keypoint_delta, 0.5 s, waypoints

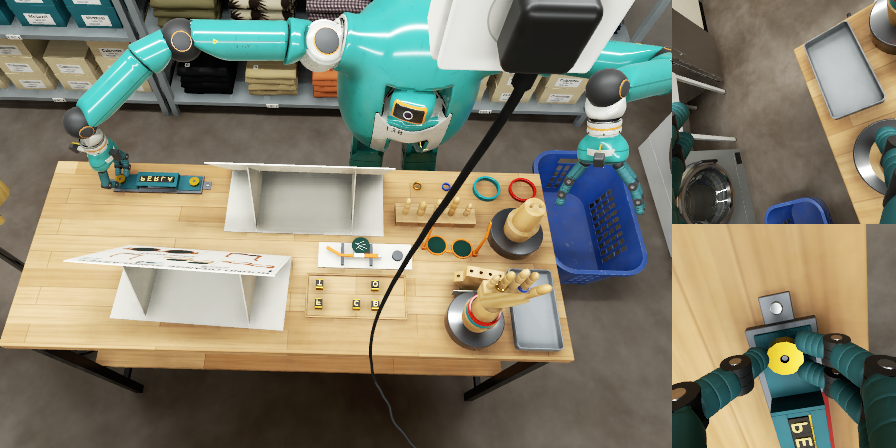R -568 1155 712, 1 100 0, 17 0 99, 18, tips 0 -19 145, 12 16 146, -12 17 146. L 559 896 502, 16 76 -63, -82 46 35, 126, tips 0 75 145, 12 -74 147, -12 -74 147. Base. Camera 2066, 1 89 45, 100 -1 0

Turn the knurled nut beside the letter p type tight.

R500500500494500520507500484t500509497i500495498m500495498 L500500500 B500500500
